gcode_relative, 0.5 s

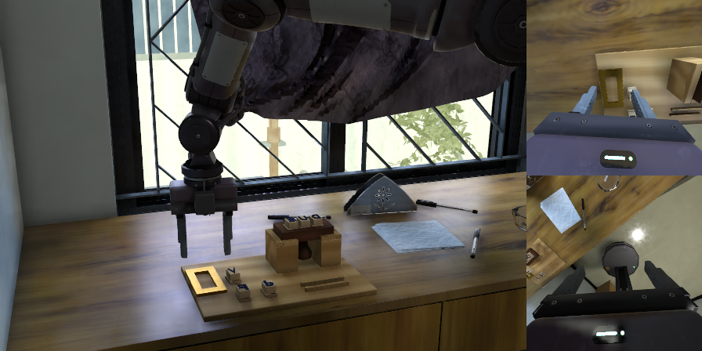R 441 53 388, 0 0 -100, 0 -100 0, 110. L 279 671 67, 0 0 -100, 38 -92 0, 64. Base. Camera -669 329 491, 93 23 -28, 24 -97 -1

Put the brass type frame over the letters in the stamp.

T2 G91 G1 X-3.5 Y5.0 Z-13.4 A0.0 B0.4 C8.6 S64.2
